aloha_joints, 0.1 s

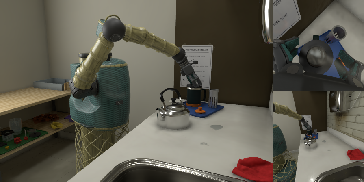R joints 133 0 77 104 -76 -48 -126, 548 375 143, 33 42 -85, 79 -62 0, 112. Torso joints 476. Camera 1461 -789 407, -79 58 -21, 60 80 0
[2.324, -0.005, 1.339, 1.809, -1.324, -0.844, -2.203, 1.00, 0.476]

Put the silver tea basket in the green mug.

[2.326, -0.003, 1.343, 1.806, -1.318, -0.848, -2.209, 1.00, 0.476]
